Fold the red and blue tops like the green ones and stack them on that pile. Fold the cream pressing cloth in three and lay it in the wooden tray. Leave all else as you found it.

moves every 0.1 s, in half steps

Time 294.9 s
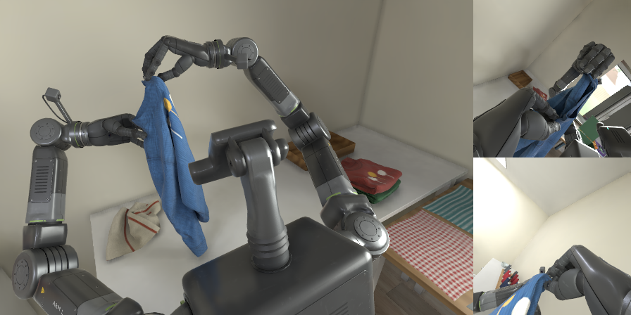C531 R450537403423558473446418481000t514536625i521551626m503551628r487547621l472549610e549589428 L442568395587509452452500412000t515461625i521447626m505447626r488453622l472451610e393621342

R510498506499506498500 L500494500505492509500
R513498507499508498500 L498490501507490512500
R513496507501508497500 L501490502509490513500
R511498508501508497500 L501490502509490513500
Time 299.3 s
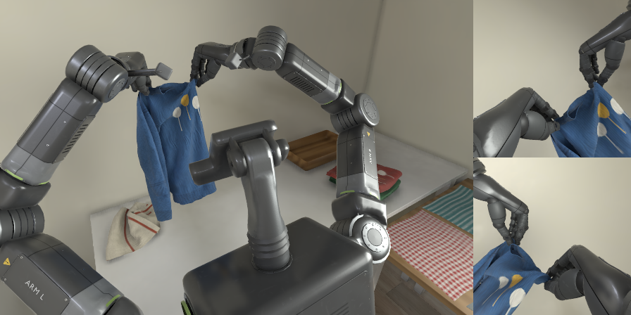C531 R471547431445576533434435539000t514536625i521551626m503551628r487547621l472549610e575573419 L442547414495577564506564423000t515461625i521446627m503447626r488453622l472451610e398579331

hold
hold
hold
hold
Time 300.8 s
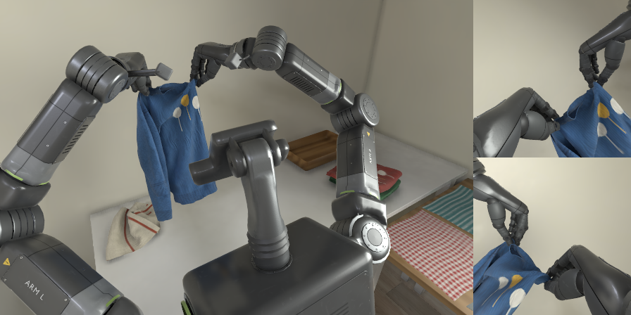C531 R471547431445576533434436539000t514536625i521551626m503551628r487547621l472549610e575573419 L442547414495577564506564423000t515461625i521446627m503447626r488453622l472451610e398579331

B496497500
B487489499
R507496496 B476479497
B466471496
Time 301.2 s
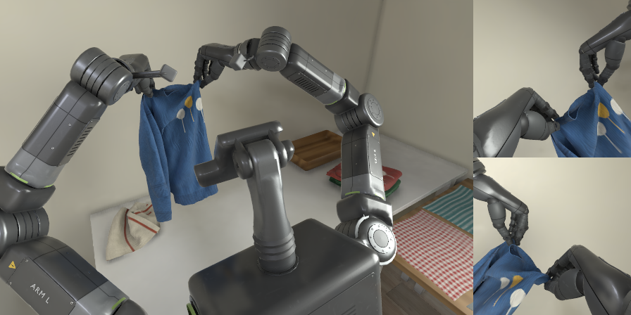C531 R475548429445577533434436539000t514536625i521551626m503551628r487547621l472549610e582573417 L446548413496577564506564423000t515461625i521446627m503447626r488453622l472451610e404579329

B459465495
B455461495
B455461495
B458465496
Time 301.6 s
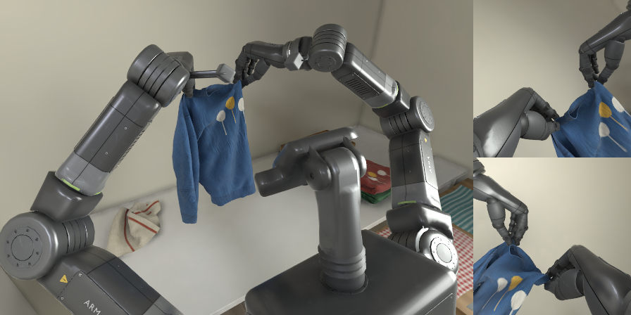C531 R503547420445576534435435540000t514536625i521551626m503551628r487547621l472549610e607573407 L473547404496577564504564423000t515461625i521446627m503447626r488453622l472451610e427579322

B466471496
B474478497
B485487498
hold
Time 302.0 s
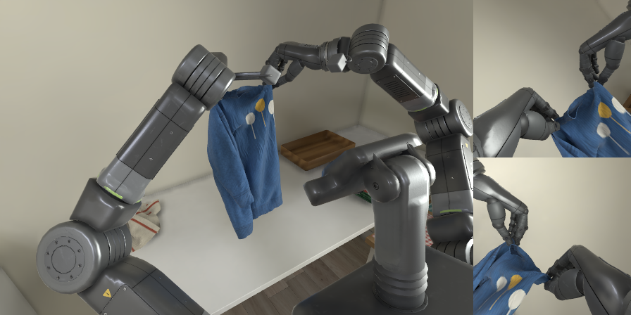C531 R519547415445576535436435541000t514536625i521551626m503551628r487547621l472549610e621573401 L489547400496577564504564423000t515461625i521446627m503447626r488453622l472451610e441579318

hold
hold
hold
hold
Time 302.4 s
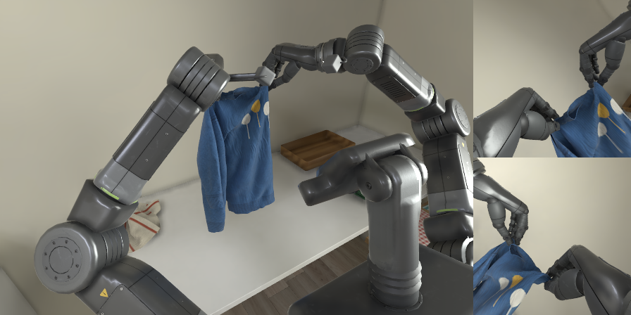C531 R516548416446577535435436541000t514536625i521551626m503551628r487547621l472549610e621573401 L487548401497577564504564423000t515461625i521446627m503447626r488453622l472451610e441579318

hold
hold
hold
hold
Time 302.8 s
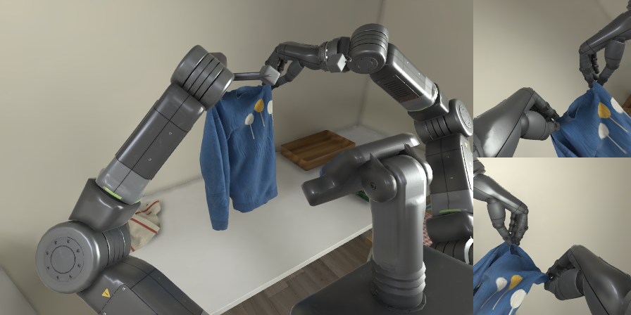C531 R517547415446576535435435541000t514536625i521551626m503551628r487547621l472549610e622573401 L488547400497577564504564423000t515461625i521446627m503447626r488453622l472451610e442579318

hold
hold
hold
R497496511 L495496512
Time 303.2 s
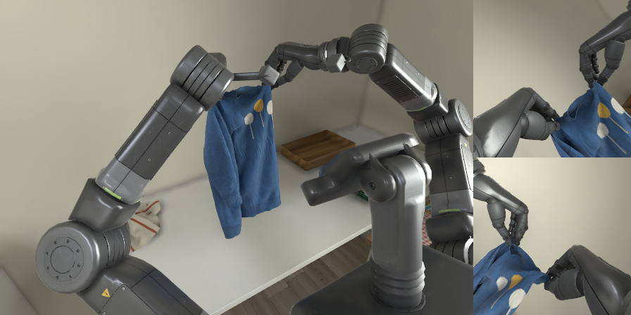C531 R517547415446576535435435541000t514536625i521551626m503551628r487547621l472549610e622573401 L488547400497577564504564423000t515461625i521446627m503447626r488453622l472451610e442579318

R489494526501500502500 L489494526503500501500
R486494537502500504500 L485494535504500500500
R484494538502500504500 L485494535504498500500
R484494538505500504500 L483492536504498500500
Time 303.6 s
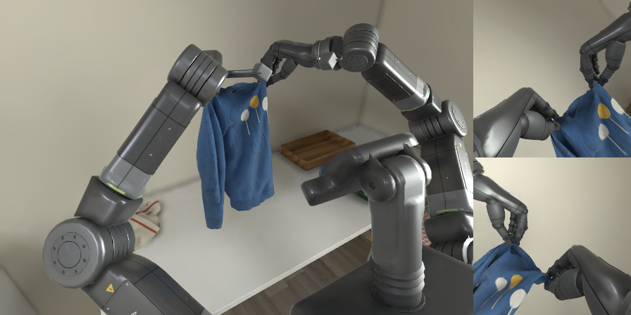C531 R515547421445576535436435540000t514536625i521551626m503551628r487547621l472549610e619574403 L486547405497576565504565424000t515461625i521446627m503447626r488453622l472451610e442580320

R485492540 L484492538505500502500
R483494544503502505500 L482492542507500501500
R480494547503502505500 L479494545507500501500
R478494551503500505500e479508507 L478494548507498501500
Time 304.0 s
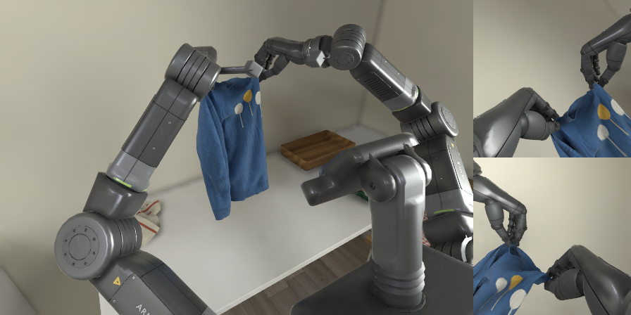C531 R511545431442573537439432539000t514536625i521551626m503551628r487547621l472549610e615576405 L482546415496573568504568427000t515461625i521446627m503447626r488453622l472451610e444581324

R477494554503500505500e479510507 L478494551507498501500
R476494556504500507500e473508508 L475494555507498501500
R475494559504502507500 L471494556507500501500
R473496563506500506500 L469498560509500500500
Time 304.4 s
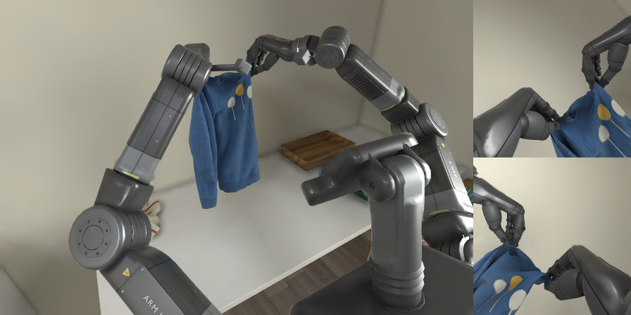C531 R507545441440570538441429538000t514536625i521551626m503551628r487547621l472549610e610577406 L477545425495571570504571429000t515461625i521446627m503447626r488453622l472451610e446583329

R469498565506500506500 L468498563510498501500e515510524
R467498566504500507500 L466496564510498501500e520502524
R467498566504502507500 L468496563510498501500e523506531
R467498566505502509500 L466498564509498500500e529508537
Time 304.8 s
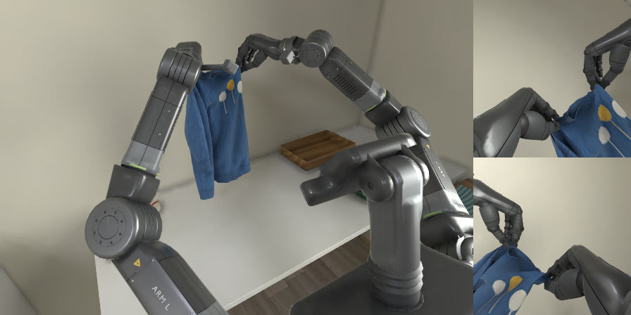C531 R499545456437567540444426536000t514536625i521551626m503551628r487547621l472549610e601580407 L470545439495566575504575434000t515460625i521446627m503447626r488453622l472451610e450584334

R466498566507502508500 L466498566510500501500
R462506573507500508500 L461506571510500501500
R458512577504500507500 L457514576510500501500
R459520575504500507500 L458518573509498500500
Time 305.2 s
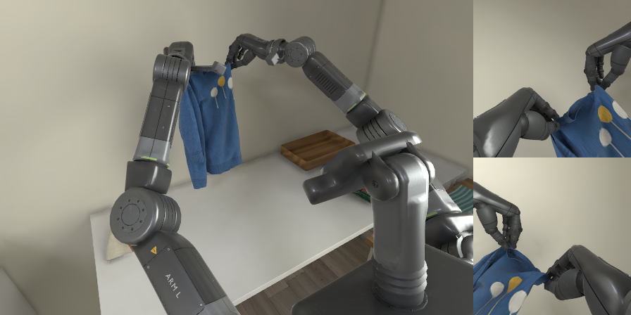C531 R492546470434562542447422533000t514536625i521551626m503551628r487547621l472549610e588581406 L463546454495562578504578438000t515460625i521446627m503447626r488453622l472451610e457585341

R464522563506502506500 L461522562509498500500
R476526547507502508500 L474524544509498500500
R486528528 L483526527507500501500
R496532514501502502500 L492528511501500502500
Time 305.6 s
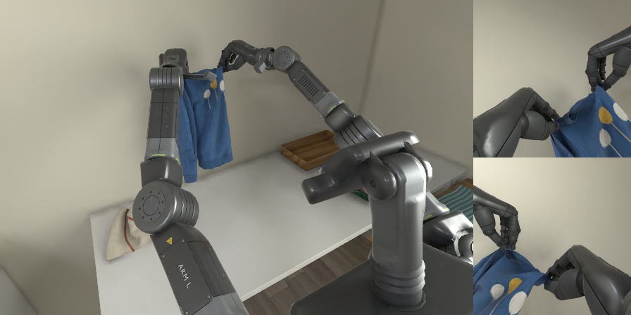C531 R485551481431558544451419531000t514536625i521551626m503551628r487547621l472549610e574583403 L456551464494558581505581442000t515460625i521446627m503447627r488453622l472451610e464587347

R499532503498502496500 L498532501496500500500
R503538496496500493500 L503536496491500500500
R502540492495500491500 L502540495491500500500
R505546493495500491500 L503542494491500500500
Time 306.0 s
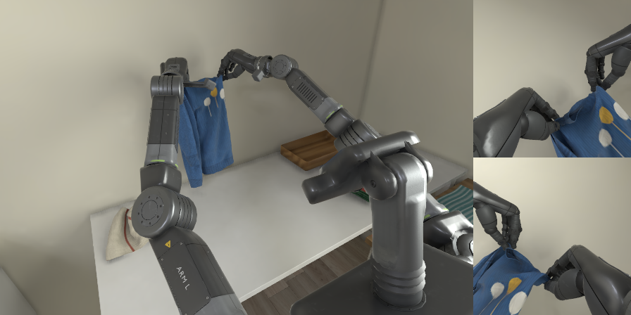C531 R485559481434562543448421533000t514536625i521551626m503551628r487547621l472549610e577587405 L456558465494562578504579438000t515460625i521446627m503447626r488453622l472451610e462590347

R505544493494500494500 L503546494493500499500e477520495
R505546493494500494500e523524517 L505546493493500499500e477524492
R504542491496500493500e521518514 L502544492493500499500
R504524491 L502524492495500498500
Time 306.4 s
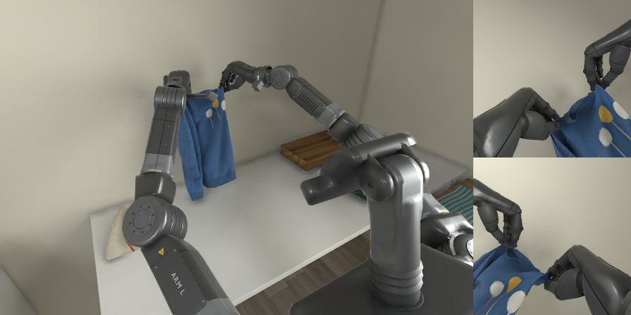C531 R485567481437566541445425536000t514536625i521551626m503551628r487547621l472549610e582591409 L456567465494565575505576435000t515460625i521446627m503447626r488453622l472451610e457595345

R505510493499500498500 L503508494
hold
hold
hold
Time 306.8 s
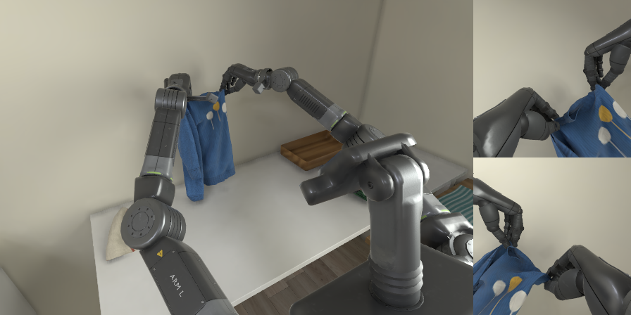C531 R486570480438567540444426536000t514536625i521551626m503551628r487547621l472549610e584592410 L457569464495567574505574433000t515460625i521446627m503447626r488453622l472451610e456596345

hold
hold
L502496495
R501496493 L501496493
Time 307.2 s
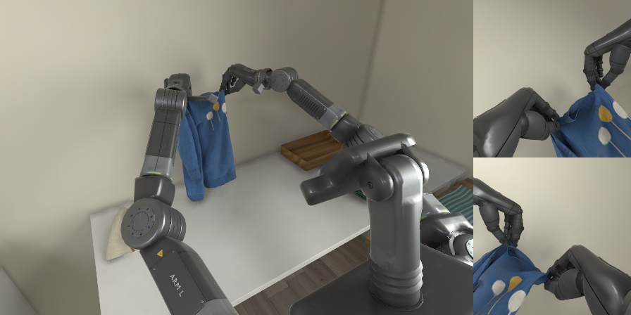C531 R486570480438567540444426536000t514536625i521551626m503551628r487547621l472549610e583592410 L457570464495567574505574433000t515460625i521446627m503447626r488453622l472451610e456596345

L498496492
hold
hold
hold
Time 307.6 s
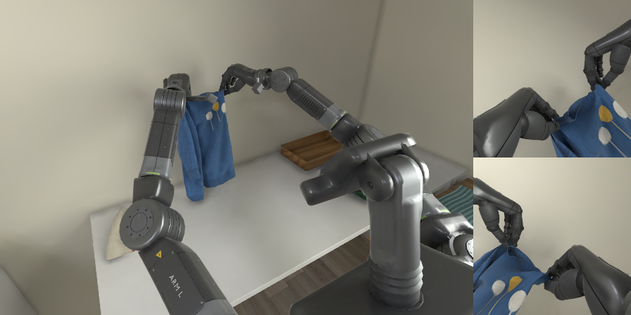C531 R485570480438567540444426536000t514536625i521551626m503551628r487547621l472549610e583592410 L456569464495567574505574433000t515460625i521446627m503447626r488453622l472451610e456596345

hold
hold
hold
hold
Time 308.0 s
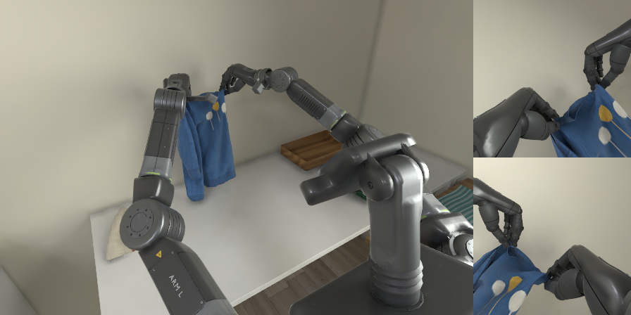C531 R485570480438567540444426536000t514536625i521551626m503551628r487547621l472549610e583592410 L456569464495567574505574433000t515460625i521446627m503447626r488453622l472451610e456596345

hold
hold
hold
hold
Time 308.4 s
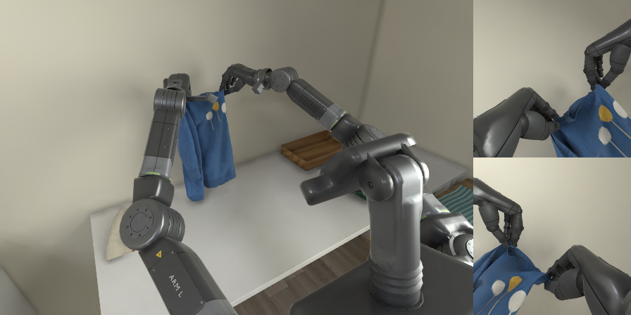C531 R485570480438567540444426536000t514536625i521551626m503551628r487547621l472549610e583592410 L456569464495567574505574433000t515460625i521446627m503447626r488453622l472451610e456596345

hold
hold
hold
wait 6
R505510493499500498500 L505512493498500501500
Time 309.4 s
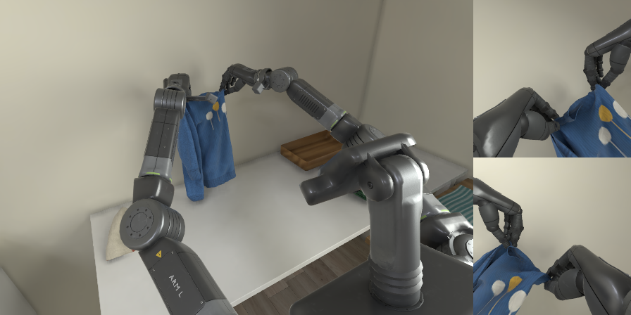C531 R485570480438567540444426536000t514536625i521551626m503551628r487547621l472549610e583592410 L456570464495567574505574433000t515460625i521446627m503447626r488453622l472451610e456596345

R506524490498500496500 L506526490496500500500
R509536488497500495500 L507536487494500501500
R508536486495500496500 L509534488493500499500
R509534484495500496500 L510534485
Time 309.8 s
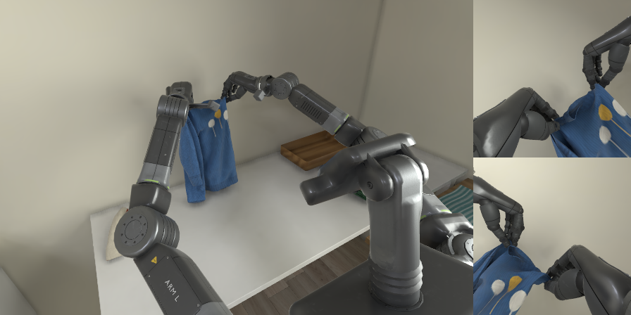C531 R487577478440570539441428538000t514536625i521551626m503551628r487547621l472549610e588595412 L458577462495570571505572430000t515460625i521446627m503447626r488453622l472451610e453599343

R508534482497500495500 L509536484493500499500
R511538483496500493500 L510538481493500499500
R512538480496500493500 L510536481493500499500
R514538479494500494500 L515540481493500499500e484516488
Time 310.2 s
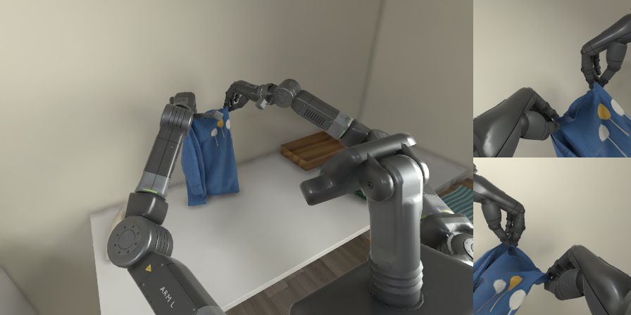C531 R488583476442572537439431539000t514536625i521551626m503551628r487547621l472549610e593598413 L459583459495572569505569428000t515460625i521446627m503447626r488453622l472451610e449604341

R514540476494500494500 L513538477493500499500
R515540474496500493500 L515540474493500499500
R518542470497500495500e535512506 L516542471493500499500
R518542465497500495500 L519542467493500499500
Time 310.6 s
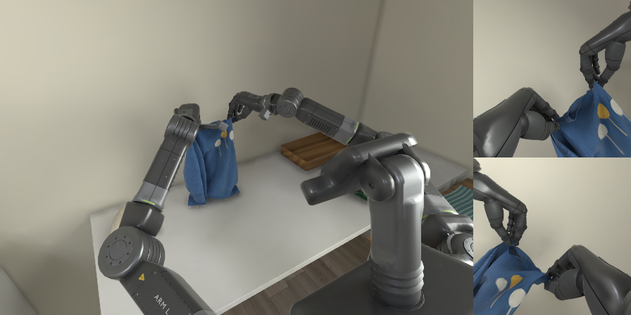C531 R491593470445576535436435541000t514536625i521551626m503551628r487547621l472549610e600601414 L462593454495576565506565424000t515461625i521446627m503447626r488453622l472451610e445607338

R521542463494500494500 L518542463491500500500
R523540458496500493500 L523540458491500500500
R525544454496500493500 L525544454493500499500
R524548453496500493500 L527546453493500499500
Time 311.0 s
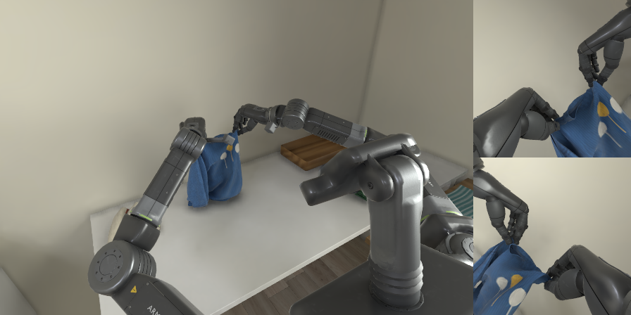C531 R496602462448579533434439543000t514536625i521551626m503551627r487547621l472549610e608603415 L467602446495579561506561421000t515461625i521446627m503447626r488453622l472451610e441612333

R524548453493500492500 L525548454491500500500e481518474
R525548450493500492500 L526548452490500499500
R527548449495500491500 L526550452490502499500
R527552449495500491500 L527554449488502499500
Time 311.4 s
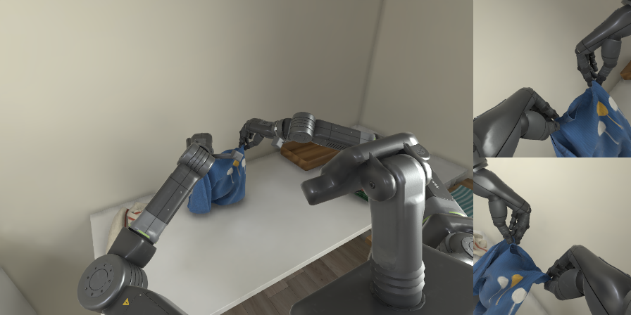C531 R501612453453582531431443545000t514536625i521551626m503551627r487547621l472549610e615607415 L472612437496582556506557418000t515461625i521446627m503447626r488453622l472451610e437616328

R526554452493498490500 L526552452488500499500
R528554451493498490500 L528552451488500499500
R530552450493500490500e528512496 L528552451488500499500
R527550449495500491500e525510496 L529550448488500499500e490516481
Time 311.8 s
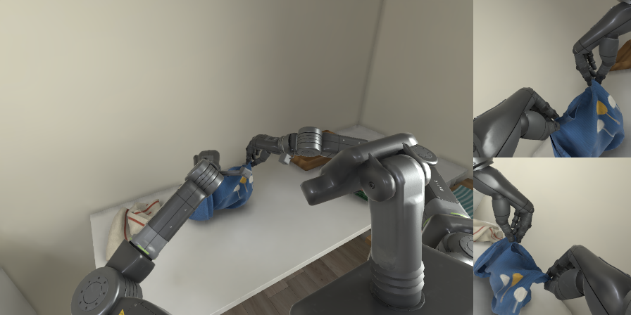C531 R506623443458586527428450547000t514536625i521551626m503551627r487547621l472549610e621611414 L477623427496586550506550414000t515461625i521446627m503447626r488453622l472451610e434621324

R527548449495500491500 L527550449488500499500e490514482
R527548449494500489500 L528548451490500499500e490514481
R527550449494500489500 L528552451490500499500
R526548452495500491500 L526548452490500499500
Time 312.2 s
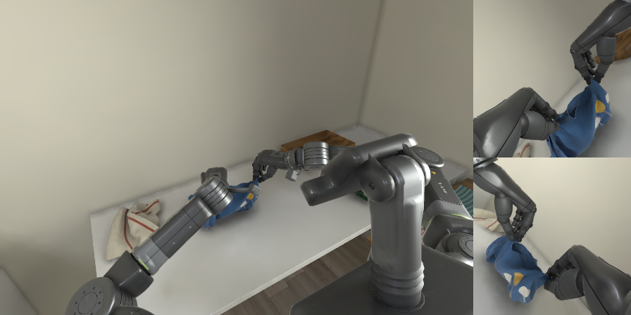C531 R511632435462589525425455549000t514536625i521551626m503551627r487547621l472549610e626613413 L482632419497589545507545411000t515461625i521446627m503447626r488453622l472451610e433624321

R526548452494500494500 L528548451491500500500
R526546452494500494500 L527544453491500500500
R525544454496500493500 L525544454491500500500
R524542455496500493500 L524542455
